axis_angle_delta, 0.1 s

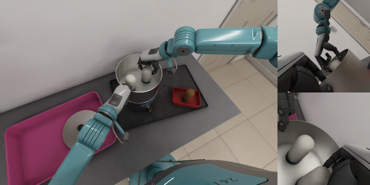R 544 -51 229, 0 -1 -100, 71 71 -1, 27, tips 15 18 124, 16 75 126, 6 44 65. L 456 63 240, 46 -40 -79, -60 52 -61, 0, tips 16 -39 124, 16 -55 125, 7 -45 63. Base. Camera 227 112 707, 41 -16 -90, -32 -95 2

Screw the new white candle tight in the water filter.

right position: 0.0 0.0 -0.1; rotation: 0.00 0.00 -1.00 21.3; gripper: 1.2; thumb: 0.1 0.8 -0.1; index: 0.0 -0.9 -0.1; middle: 0.0 0.1 -0.2
left position: 0.1 0.0 -0.1; rotation: -0.54 -0.84 0.04 0.4; thumb: 0.2 -1.4 -0.5; index: 0.4 2.0 -0.9; middle: 0.0 0.0 0.0
base: 0.0 0.0 0.0
